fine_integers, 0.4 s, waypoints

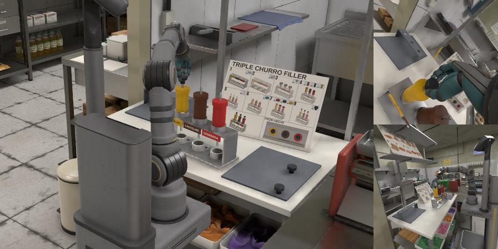R 462 243 279, 1 1 -100, 98 19 1, 26, tips 13 21 104, 20 58 105, 5 59 105. Base. Camera -981 -808 890, 74 53 -41, 59 -81 3
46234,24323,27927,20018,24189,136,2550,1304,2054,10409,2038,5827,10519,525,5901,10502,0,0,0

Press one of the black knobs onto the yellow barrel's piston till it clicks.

46265,24292,28344,20155,24098,49,3475,1290,1429,10417,2054,6370,10513,516,6453,10505,0,-47,0
